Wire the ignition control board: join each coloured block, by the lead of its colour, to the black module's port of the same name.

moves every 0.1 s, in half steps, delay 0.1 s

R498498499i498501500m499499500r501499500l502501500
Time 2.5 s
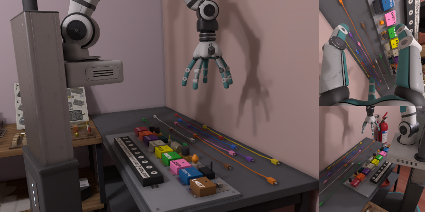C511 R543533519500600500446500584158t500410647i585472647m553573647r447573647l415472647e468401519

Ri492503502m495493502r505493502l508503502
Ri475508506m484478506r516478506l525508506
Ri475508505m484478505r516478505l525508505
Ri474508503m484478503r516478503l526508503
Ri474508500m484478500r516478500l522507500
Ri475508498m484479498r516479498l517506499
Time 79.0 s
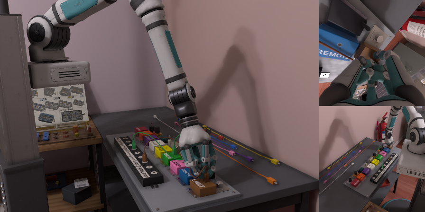C511 R528595458520591464495465407013t500512630i516497646m486482586r492505644l514509612e476445496

R502498501
R500498500
hold
hold
R500498500t500506493i503499499r500502498
Ri509497500r494509500
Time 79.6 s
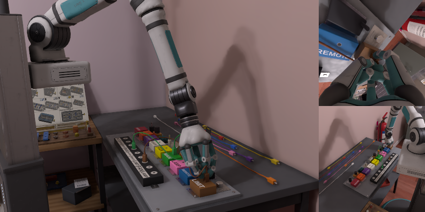C511 R528594458520591465495465407013t500512630i516497646m487482586r492505644l514508612e476444496

Ri510497499r494509500
R500498500r494509500
Ri500499501r496507502
Ri496500501r499504502
Ri495500501r501502503
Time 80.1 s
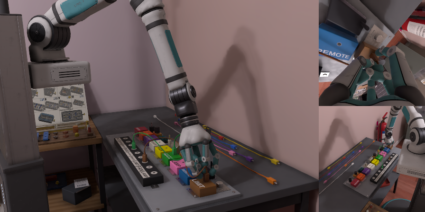C511 R528594458520591465495465407020t500511631i524494646m487482586r486515644l514508612e476444496

hold
Ri498500500
hold
hold
R498484506r500501501
R494468510498498499500
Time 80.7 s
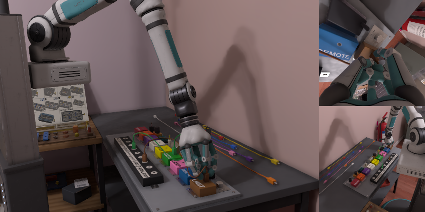C511 R528594458520591465495465406020t500512630i520494647m487482586r488516646l514508612e476444496

R489448517499496497500
R485428522500494496500
R487408527500488494500
R491402538503478493500
R496424565506462496500
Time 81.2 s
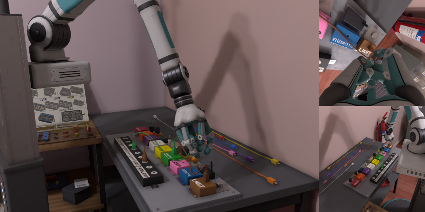C511 R527576464526590466501465406020t500511631i520494647m487482586r488517647l514508612e469430500

R499454594509450499500
R501476606512442503500
R502486602513440505500
R503492600512438507500
R504494598510438508500
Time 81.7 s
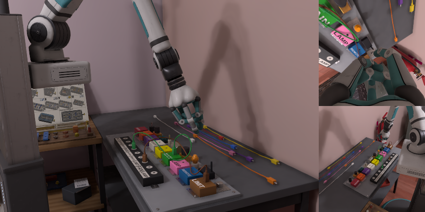C511 R527566489535593490546473415020t500511630i520494647m487482586r488517647l514508612e460418508

R503496596508438512500
R503496594506438513500
R504498592504438512500
R505498590501438513500
R504498588499438514500
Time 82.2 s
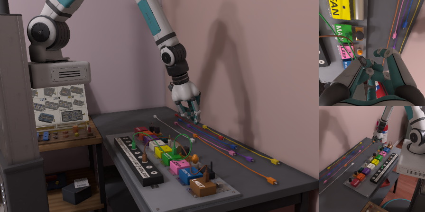C511 R528566516524596512587484454020t500511631i520494647m487482586r488517647l514508612e461417515

R504498586494440515500
R504500586490440513500
R503502583488440513500
R503502583484442513500
R502502581482442512500
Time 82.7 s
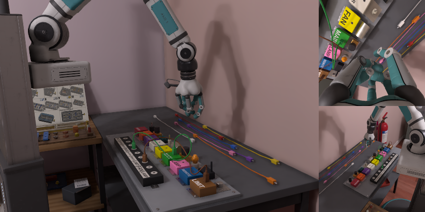C511 R529566539503599511599496509020t500511631i520494647m487482586r488517647l514508612e466421527

R502504581478442511500
R502506581477444510500
R502508581474446507500
R500510580472446506500
R500512580470446505500
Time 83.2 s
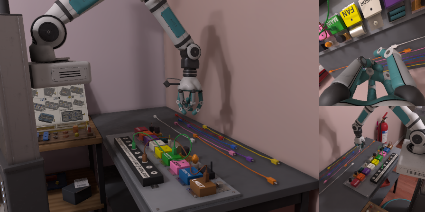C511 R529568560494599487581512557020t500511631i520494647m487482586r488517647l514508612e469428545

R500516580467448502500
R499524584466448499500
R499532588467450497500
R501550593469456496500
R502564591474462494500
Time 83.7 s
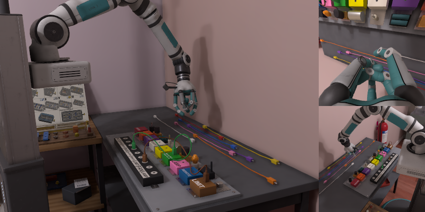C511 R530575582506590457547535581020t500511631i520494647m487482586r488517647l514508612e468442567

R501570572485474494500
R501562546495486496500
R504550517
R504538500
R502520494502500501500
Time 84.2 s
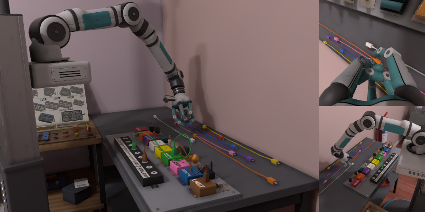C511 R531591596517585450534543584020t500511631i520494647m487482586r488517647l514508612e467463581

hold
R499498497
R500498496500500500500
R500500494
R502508484494500498500
R505520472487500495500
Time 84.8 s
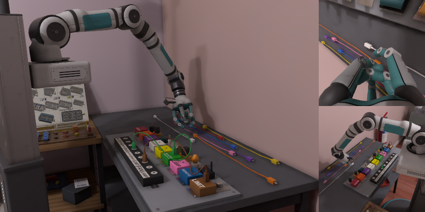C511 R532593596516585450534543584020t500511631i520494647m487482586r488517647l514508612e468465581

R507532460479500494500
R510540452473500491500
R508542458477500493500
R506538470487500495500
R505528483495500496500
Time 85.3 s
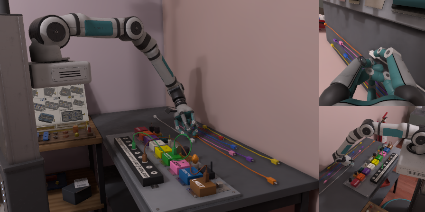C511 R534601586520574436537555575020t500511631i520494647m487482586r488517647l514508612e469479582

R502516490
R500506494
R500500496500500500500
R499500497
Rr501500500
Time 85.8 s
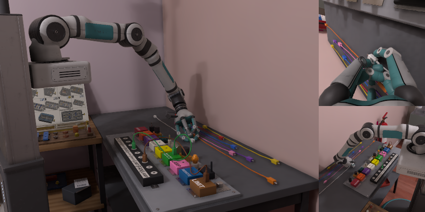C511 R535606584522572434538556573020t500511630i519493647m487482586r488516647l514508612e469484582

Ri500501500
Ri490504499r507492499
Ri485506494r510487494
hold
Ri491504495r507492495
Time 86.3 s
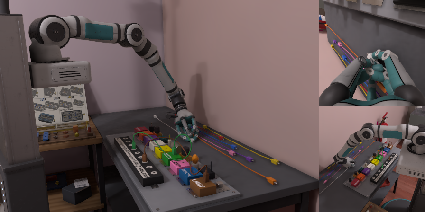C511 R535606584521572434538556573015t500511631i512495646m487482586r491510646l514508612e469484582

hold
Rr507494495
hold
hold
hold
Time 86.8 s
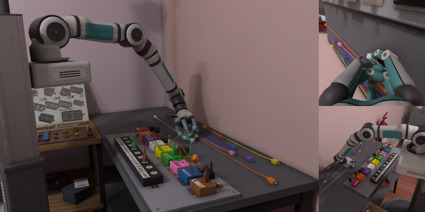C511 R535606584522572434538556573015t500511631i512495646m487482586r491510646l514508612e469484582

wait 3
R500498496
hold
R501498496
hold
hold
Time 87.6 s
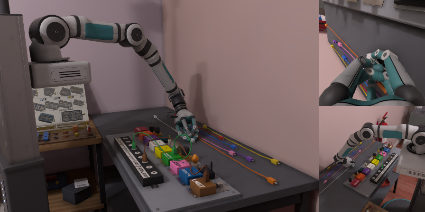C511 R535606583522572434538556573015t500511631i512495646m487482586r491510646l514508612e469484582

R497484497
R497464497
R494442493502498501500
R489430489506496500500
R488424487518492499500
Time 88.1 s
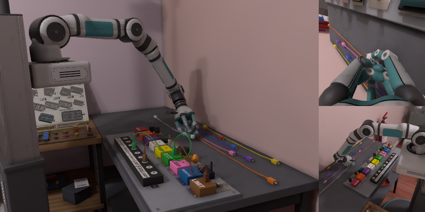C511 R534599583522572434537556574015t500511631i512495646m487482586r491510646l514508612e469476582

R485424483529490497500
R482426480534490496500
R477428478541492495500
R474432474547494495500
R466434467553496496500
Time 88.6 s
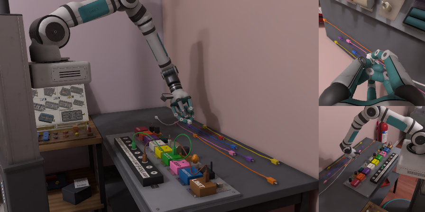C511 R530580580530586457532533589015t500511631i512495646m487482586r491510646l514508612e465442572

R454440458560500496500
R443452449563506499500
R436468444561510503500
R436484444561516505500
R435496446560520507500
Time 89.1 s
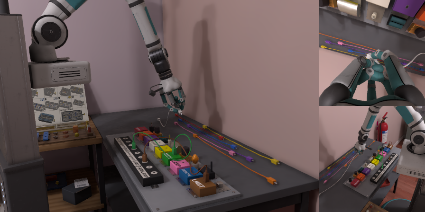C511 R518566570532595506534482592015t500511631i512495646m487482586r491510646l514508612e456416548

R434504450556522510500
R438506451556526512500
R442508455555528513500
R448514458553530513500
R458530466553532513500
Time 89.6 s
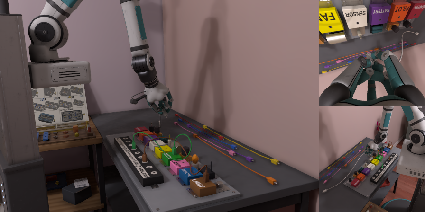C511 R502566558531583547556445562015t500511630i512495646m487482586r491510646l514508612e460415528

R469550475552530514500
R483568484542524514500
R492576493528516511500
R496566499515508506500
R498548499507502503500
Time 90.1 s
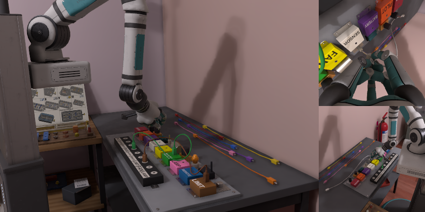C511 R495580553535564569574436521015t500511631i512495646m487482586r491510646l514508612e477439509

R498526499
hold
hold
hold
hold
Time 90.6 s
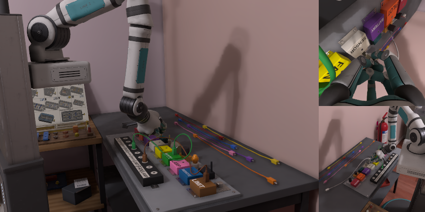C511 R495587553535562570575436518015t500511631i512495646m487482586r491509646l514508612e481447507

hold
R497498501
hold
R497498501
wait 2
R498500499
R497504501
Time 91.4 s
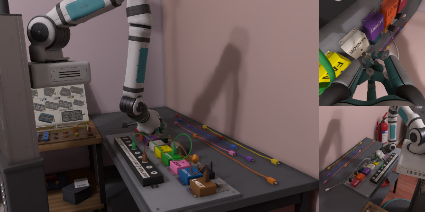C511 R495587553535562570575436519015t500511631i512495646m487482586r491509646l514508612e481447507

R496508500498500499500
R496510500
R496510500498500499500
R496510500
R496510500498500499500
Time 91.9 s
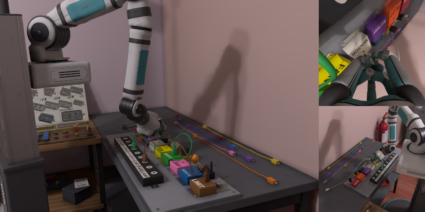C511 R495589554535563570575436519015t500511631i512495646m487482586r491509646l514508612e482449508

R497508501
R504506501
R506504502
R506504502
R504504501
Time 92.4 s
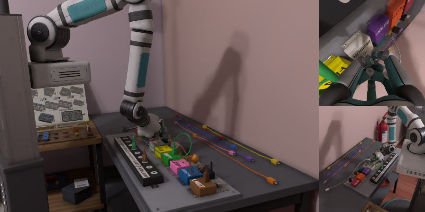C511 R495592554535563569575436520015t500511631i512495646m487482586r491509646l514508612e483451509

R500506500
R496506499496500500500
R498506499484500507500
R499508502473500513500
R499510504470500516500
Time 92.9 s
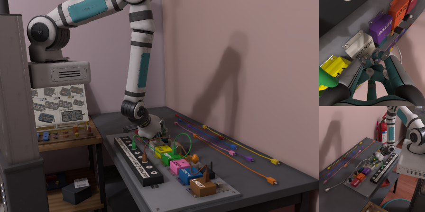C511 R496593554534567566576439523016t500512630i513496646m487482586r492511646l514508612e483450511

R497510503469500518500
R497512501467500517500
R497514503467500517500
R496516505467500517500
R499516504472500517500
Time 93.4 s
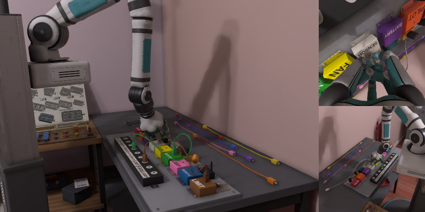C511 R495595553524586545583458537017t500513629i513497646m486482586r492513646l514509611e479439525

R500500500503500497500
R500500500514500493500
hold
hold
hold
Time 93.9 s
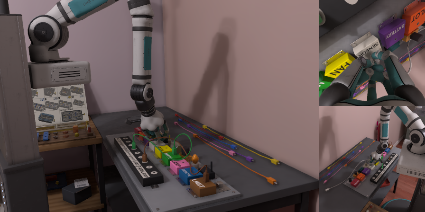C511 R496595553522588542584461538017t500512629i512496646m486482585r492512646l514508611e478438527

hold
R496504499
R497506497
R498506499
R499506502
R499502502
R498498499
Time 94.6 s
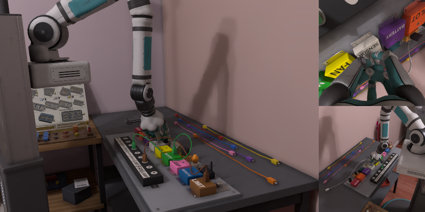C511 R495595553522588542584461538016t500512629i512496646m486482585r492512646l514508611e479438527

R498498499
hold
hold
Rt500506493i510497500r494509500
hold
Ri511497500r494509500
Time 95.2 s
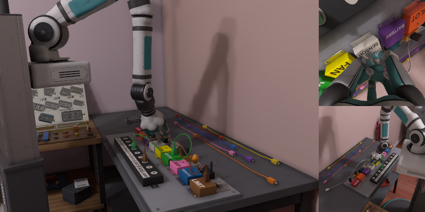C511 R496595553522588542584461539018t500512630i515495645m486482585r490514645l514508611e478438527

Ri506498501r497504501
Rt500506493i500500501r500499501
Ri497501501r502497501
hold
hold
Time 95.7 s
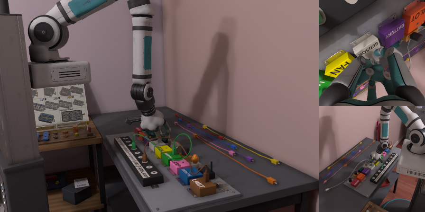C511 R496595553522588542584461539021t500511630i521493647m486482585r487518647l514508611e478438527

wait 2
Rt500506493
hold
R498498499
R496486494500502500500
R492472488501504498500
R487450480500508496500
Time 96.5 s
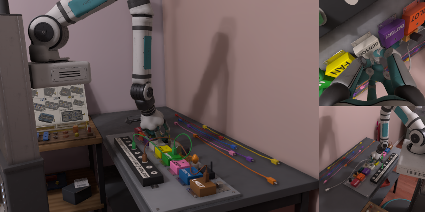C511 R495594553522588541584461538020t500511630i520493647m487481586r488517647l514508612e478437527

R486432477500510496500
R488410491497518497500
R493400512497528497500
R498420553497534501500
R503450590499538508500t500507492
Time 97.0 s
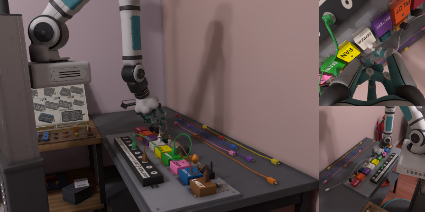C511 R493574550531588536587459526020t500511631i520493647m487481586r488517647l514508612e463418527

R506472610501546513500
R507482613507554516500
R503488605510556517500t500507492
R504492597513556516500
R505494590517558517500
